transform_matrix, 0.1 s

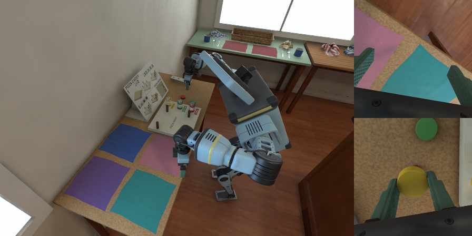R 390 -382 919, -1 1 -100, 31 95 0, 41. L 483 353 973, 0 0 -100, 0 100 0, 110. Base. Camera 546 836 1749, -5 -72 -69, -100 4 3
right matrix: -0.951 0.310 -0.015 0.390 0.310 0.951 0.007 -0.382 0.016 0.002 -1.000 0.919; gripper: 0.041
left matrix: -1.000 0.000 0.000 0.483 0.000 1.000 0.001 0.353 0.000 0.001 -1.000 0.973; gripper: 0.110
base: 0.000 0.000 0.000

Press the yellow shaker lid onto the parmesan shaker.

right matrix: -0.958 0.285 -0.008 0.430 0.285 0.958 0.001 -0.354 0.008 -0.001 -1.000 0.930; gripper: 0.031
left matrix: -1.000 0.000 0.001 0.483 0.000 1.000 0.000 0.353 -0.001 0.000 -1.000 0.973
